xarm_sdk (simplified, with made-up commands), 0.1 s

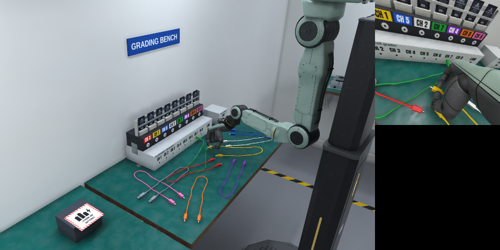R 500 5 38, -3 34 -94, 93 -32 -15, 1, tips 22 39 128, 25 65 131, 8 54 76, -13 51 67. Base. Camera -301 1133 860, 58 -68 -45, -75 -66 2
arm.set_servo_cartesian([500.3, 4.8, 38.3, -171.2, -17.7, 68.1])
arm.set_gripper_position(8)
arm.move_thumb(21.7, 39.4, 127.9)
arm.move_index(24.8, 65.5, 130.6)
arm.move_middle(8.2, 53.8, 75.5)
arm.move_ring(-13.5, 51.5, 66.8)
base.move(0.0, 0.0, 0.0)

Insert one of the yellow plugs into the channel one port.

arm.set_servo_cartesian([506.1, 47.4, 44.5, -161.4, -18.4, 57.8])
arm.set_gripper_position(0)
arm.move_thumb(24.7, 49.4, 123.9)
arm.move_index(26.8, 56.0, 125.1)
arm.move_middle(8.2, 53.2, 75.8)
arm.move_ring(-13.4, 51.3, 67.2)
base.move(-0.1, 0.0, 0.0)
